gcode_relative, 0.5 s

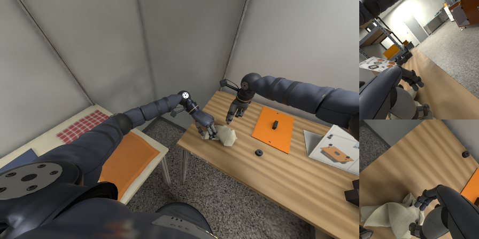R 598 -75 99, -52 7 -85, 85 -11 -52, 34, tips 15 22 124, 24 71 125, 6 72 126, -10 40 66, -21 39 60. L 492 15 63, -15 -36 -92, 35 85 -39, 36, tips 15 -21 124, 24 -72 125, 6 -72 125, -10 -40 66, -21 -39 59. Base. Head 20 49. Camera 124 27 573, 62 23 -75, 34 -94 0

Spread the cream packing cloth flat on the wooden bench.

T1 G91 G1 X-14.2 Y1.5 Z-27.8 A0.0 B0.0 C-0.5 S34.6
T2 G91 G1 X3.3 Y0.2 Z-28.9 A0.0 B0.0 C0.0 S36.3
